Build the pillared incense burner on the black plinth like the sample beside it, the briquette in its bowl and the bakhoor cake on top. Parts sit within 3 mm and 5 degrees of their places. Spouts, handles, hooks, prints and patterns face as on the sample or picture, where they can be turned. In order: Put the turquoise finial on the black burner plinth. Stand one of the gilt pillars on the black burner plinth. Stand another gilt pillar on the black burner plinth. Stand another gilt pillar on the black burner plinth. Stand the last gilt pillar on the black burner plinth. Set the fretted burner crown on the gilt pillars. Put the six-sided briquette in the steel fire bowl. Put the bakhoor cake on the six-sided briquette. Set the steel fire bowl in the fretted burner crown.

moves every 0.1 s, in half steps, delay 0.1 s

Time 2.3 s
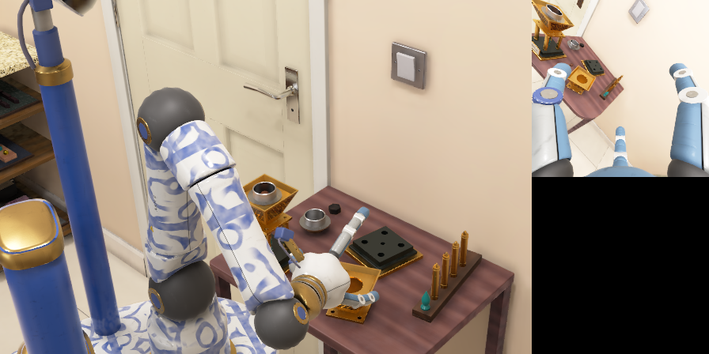C532 R517712516541526588591480464142t500418647i571541647m429541647e455643513

hold
R500500500497498501500t500506500i495497500m505497500
R502498501494496499500t500512500i490494500m510494500
R507502504489494499500t500511500i490494500m510494500
R513508509482490500500t500509499i491495499m509495499
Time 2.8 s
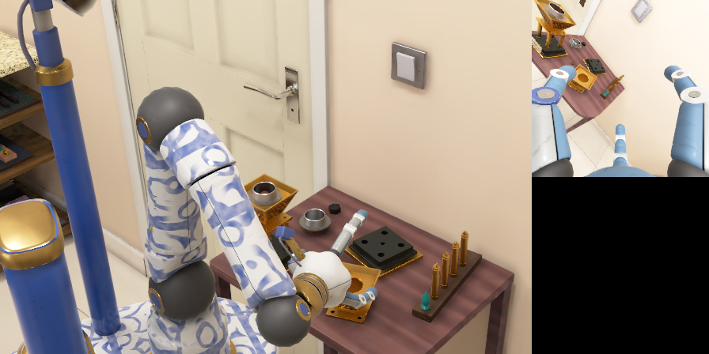C532 R517712516539529588592478466129t500427647i563536647m437536647e455643513

R517512515479488498500t500506500i491495500m509495500
R519514521479488498500t500505500i490495500m510495500
R522516523480488499500t500506500i490494500m510494500
R526520524479488501500t500507500i490494500m510494500
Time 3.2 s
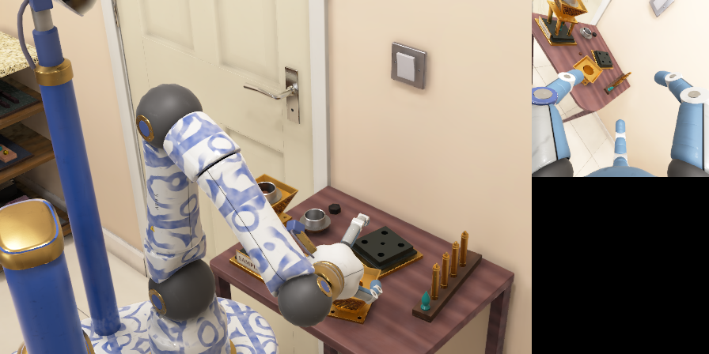C532 R521715520531542585594473479106t500436647i551530647m449530647e454643515

R527522527478488500500t500508500i490494500m510494500
R527522527479488498500t500508500i490494500m510494500
R528524528479488498500t500508500i490494500m510494500
R527524530478488500500t500508500i490494500m510494500
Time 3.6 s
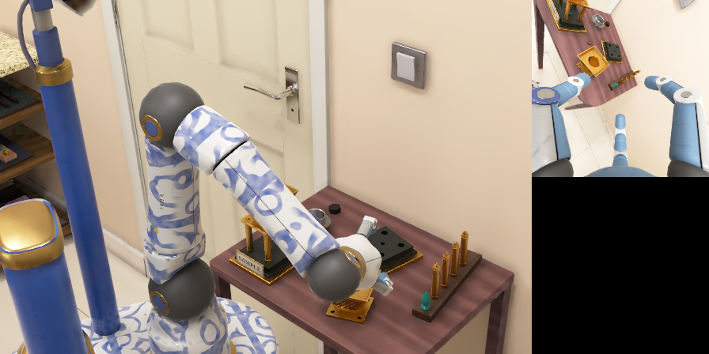C532 R526721525523554581595470492081t500446647i539523647m461523647e455643516

R528524532478488500500t500508500i489494500m511494500
R529524531479490498500t500511500i489494500m511494500
R530524529479490498500t500512500i489494500m511494500
R528526532479488498500t500512500i495497500m505497500
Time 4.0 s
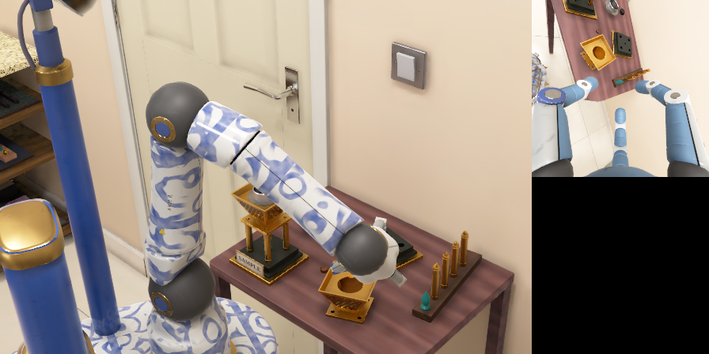C532 R533726532517567572595470506053t500458647i527516647m473516647e457643517

R530526533479488498500t500512500i496497500m504497500
R531526532479488498500t500512500
R530526533478488500500t500505498i491495496m510495496
R528528532478488500500t500502500i499500500m501500500
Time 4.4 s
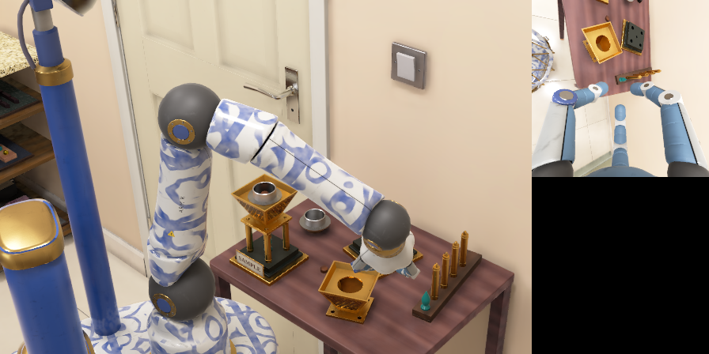C532 R539733539511578562594471520035t500473647i521512647m479512647e462643516

R530526533479488498500t500503499i498499499m502499499
R530526533479488498500t500509498i492496497m507496497
R529526535479488498500t500501501i502501501m498501501
R530526533479488498500t500499502
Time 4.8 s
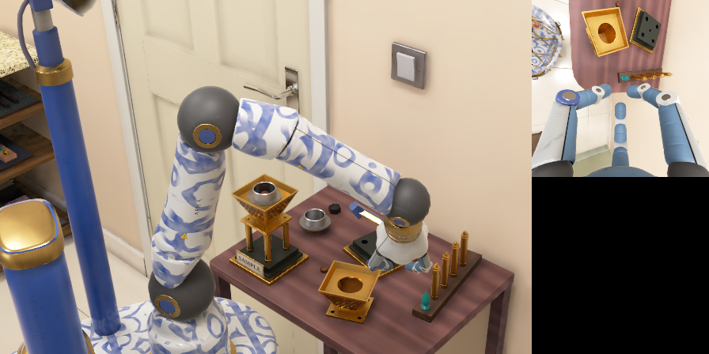C532 R546739546506587550591475533021t500479645i515509644m485509644e469645516

R530524533479488498500t500497501m494503502
R531524536479488498500
R531524536479488498500
R528526537479488498500
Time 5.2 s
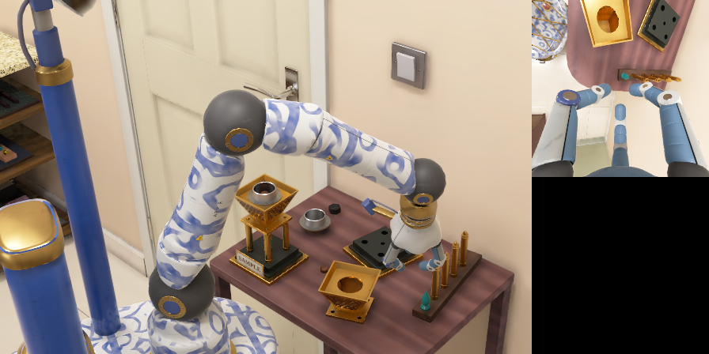C532 R552745553502593536587481545031t500476646i520512647m480512646e478648517

R528524537479488498500
R529524540479488498500
R527522539479488498500
R524520537479488498500
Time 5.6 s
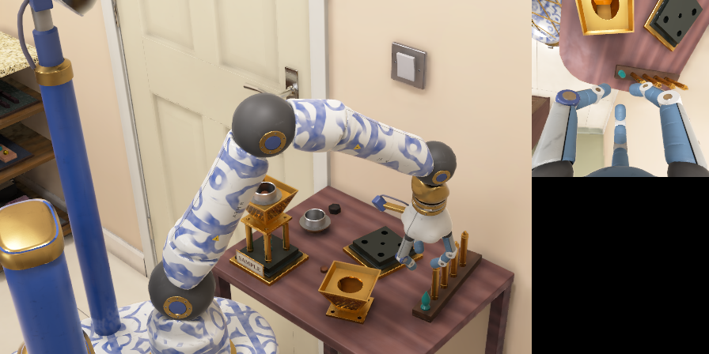C532 R558750561500598520582488556032t500476646i520512647m479512646e488652522

R519518532479488498500
R514518525479488498500
R510516516483490498500
R504512506487492498500
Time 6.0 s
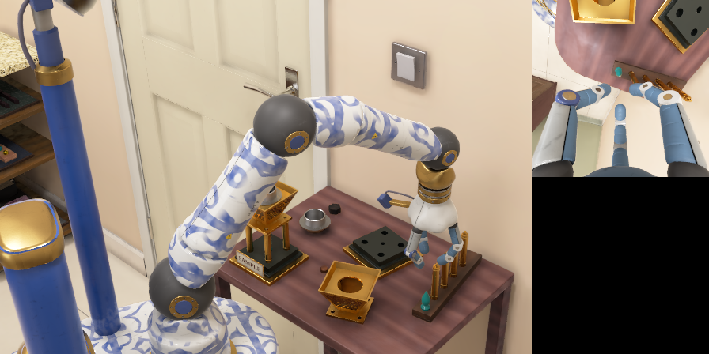C532 R562754567500600505576497564032t500476646i520512647m479512646e495657529

R502506501492496498500
hold
R500500500
hold
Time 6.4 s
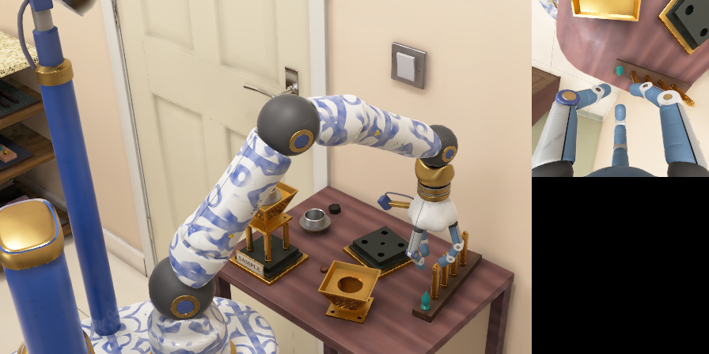C532 R563756567501600500575500566032t500476646i520512647m479512646e497658532

hold
R498508499
R497520501501498503500
R497540501
R500560500
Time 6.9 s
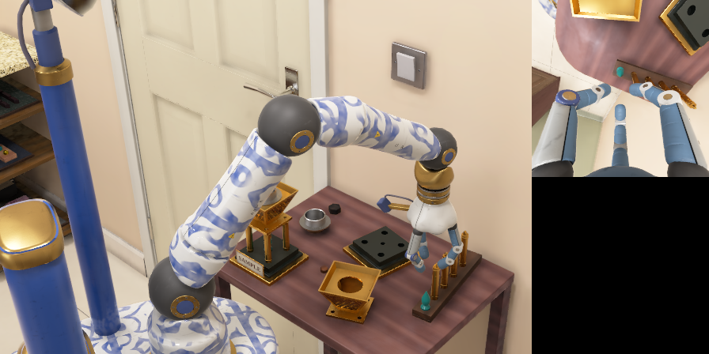C532 R562758567500600500574500567032t500476646i520512647m479512646e497659532

R500572500
R500574500
R500570500
R500564500i499500500
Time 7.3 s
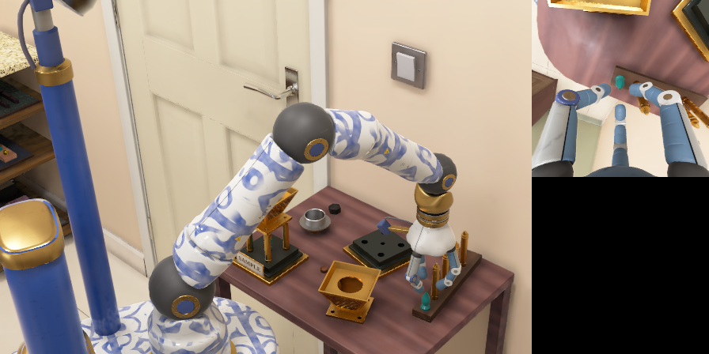C532 R562772567499600500574501567032t500476646i520512647m479512646e503663534

R500550500t500504500i495497500m504498500
R498534499
R498518499t500504500i495497500m504498500
R500506500t500504500i495497500m504498500
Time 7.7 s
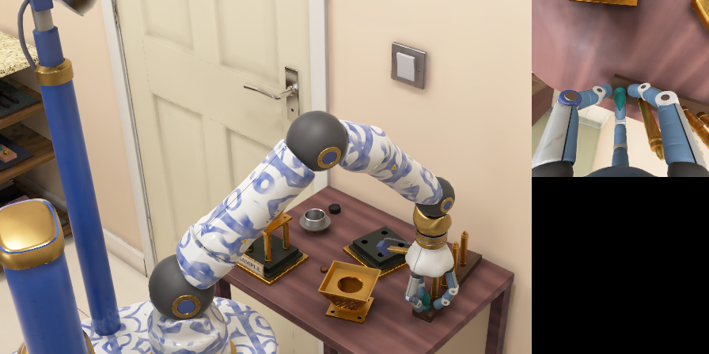C532 R562784567499600500574500567025t500479646i517510647m482511647e508668536

Rt500504500i495497500m504498500
Rt500504500i495497499m504497500
Rt500504500i495497499m504497500
Rt500504500i495497500m504497500
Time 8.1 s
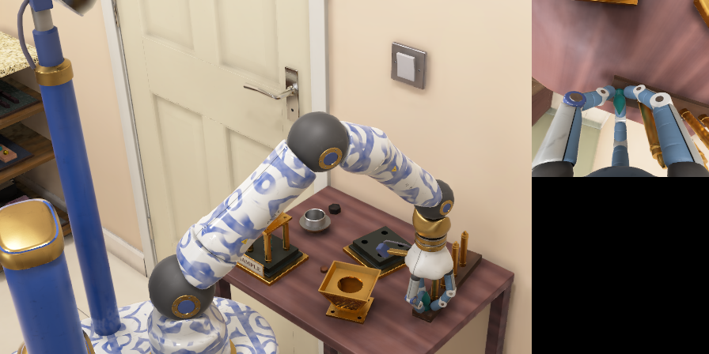C532 R562784568499600500574500567015t500484646i512507647m486508647e508668536

Rt500499500i499500500m502499500
Rt500504498i493496496m507496496
Rt500505497i493496495
R499494497t500507498i492496496m507496496
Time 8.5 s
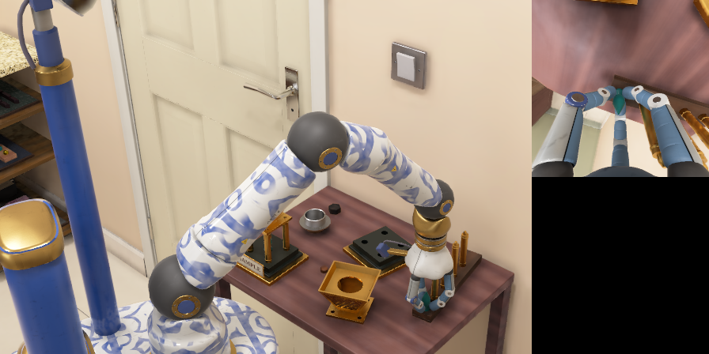C532 R562784568500600500574500567011t500485646i510506647m488507647e508668536

R499484497t500506498i493496497
R498476499i493495496m507496497
R496474503t500506497i492494495m508495496
R486470506t500507496m508493495
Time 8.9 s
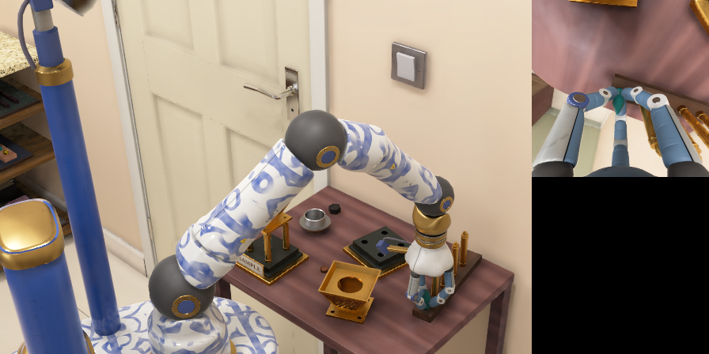C532 R562782567500600500574500567008t500486646i508505646m490507646e507667535

R470462514t500508496i493495496m509492494
R461458523t500510495m510490493
R460464531t500510495i493496496m511489492
R463476551t500511494i492496495m512488491
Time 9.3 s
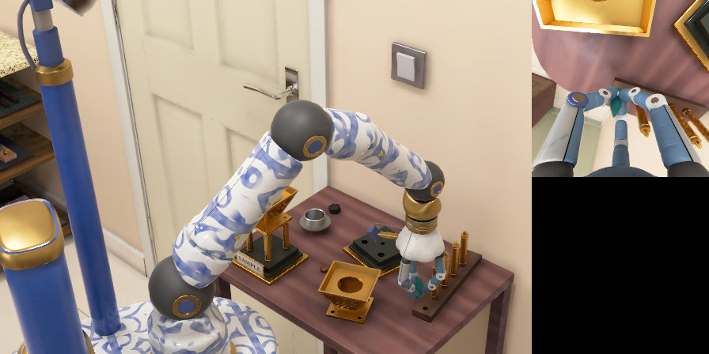C532 R557774570500600500574500567006t500486646i506503645m490508646e501662535

R468486576
R476494596t500513494i490495494m514487490
R482502601
R488506602t500512494m513486490
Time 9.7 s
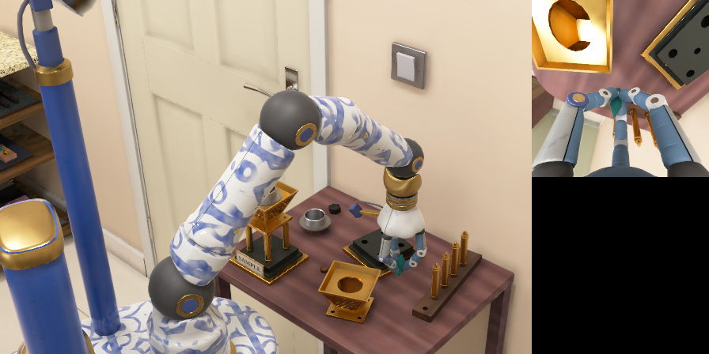C532 R550770585500600500574500567006t500487646i506503645m490507646e498661542

R492510604
R493514597
R492516590
R495516567i491495495m513485489
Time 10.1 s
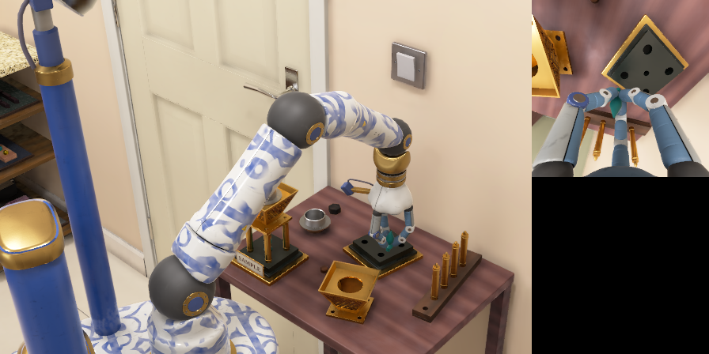C532 R548773607499600500574501567005t500487646i505503645m489507646e500669554

R497514541
R499510520502500501500
hold
Ri492496495m513484489
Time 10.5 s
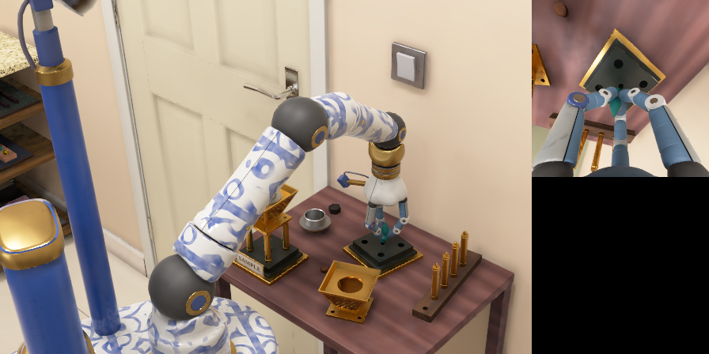C532 R547776618499600500574501567005t500487646i505503645m489507646e502675561

hold
hold
R499502502499500497500t499512494i494497496
R500504504497500496500
